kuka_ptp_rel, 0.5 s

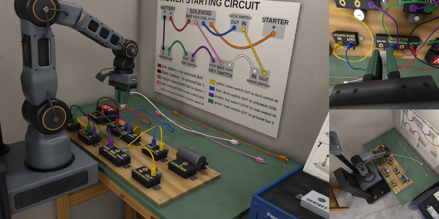R joints -3 -7 128 -1 63 -11, 352 13 1040, -8 -2 -100, -25 97 0, 12. Torso joints 492. Base. Camera -314 -972 1448, 62 70 -35, 76 -65 4

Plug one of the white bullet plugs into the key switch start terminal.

PTP_REL {A1 24.83, A2 -12.16, A3 12.17, A4 12.12, A5 -7.24, A6 -57.89}
GRIP(0.0)
